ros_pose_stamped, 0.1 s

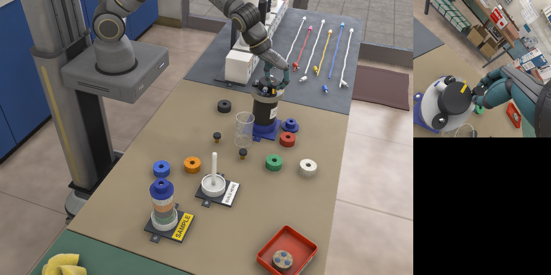R 627 -22 200, -2 1 -100, 100 -9 -2, 17, tips 13 25 104, 18 55 105, 3 54 105. Base. Camera 783 -994 830, -27 70 -66, 93 37 1
pose: {position: {x: 0.6266, y: -0.0225, z: 0.1996}, orientation: {x: -0.739, y: -0.674, z: 0.002, w: 0.009}}
gripper: {position: 0.0172}
thumb: {thumb_x: 0.0127, thumb_y: 0.0249, thumb_z: 0.1039}
index: {index_x: 0.0179, index_y: 0.0554, index_z: 0.1049}
middle: {middle_x: 0.0034, middle_y: 0.0540, middle_z: 0.1049}
base: {forward: 0.0000, left: 0.0000, turn_left: 0.000}

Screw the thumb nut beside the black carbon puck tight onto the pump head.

pose: {position: {x: 0.6268, y: -0.0218, z: 0.2003}, orientation: {x: -0.904, y: -0.428, z: 0.002, w: 0.001}}
gripper: {position: 0.0024}
thumb: {thumb_x: 0.0147, thumb_y: 0.0373, thumb_z: 0.1001}
index: {index_x: 0.0169, index_y: 0.0450, index_z: 0.1021}
middle: {middle_x: 0.0036, middle_y: 0.0495, middle_z: 0.1030}
base: {forward: -0.0002, left: 0.0001, turn_left: 0.000}
